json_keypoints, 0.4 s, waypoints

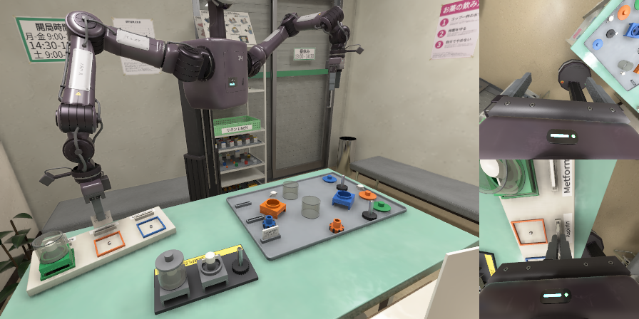R 31 -618 82, 0 0 -100, -93 36 0, 4. L 483 283 377, 0 0 -100, 0 -100 0, 110. Base. Camera 698 -882 452, -51 79 -35, 85 53 -5
{"right": {"points": [30.6, -618.7, 201.8, 41.8, -622.5, 81.8, 19.5, -613.8, 81.8]}, "left": {"points": [482.8, 283.0, 497.0, 482.7, 218.2, 376.9, 482.7, 348.2, 377.2]}, "base": [0.0, 0.0, 0.000]}

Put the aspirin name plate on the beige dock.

{"right": {"points": [29.5, -618.4, 195.6, 38.7, -622.0, 75.6, 20.1, -614.7, 75.6]}, "left": {"points": [482.8, 284.4, 496.6, 482.7, 219.5, 376.6, 482.7, 349.5, 376.7]}, "base": [0.0, 0.2, 0.000]}
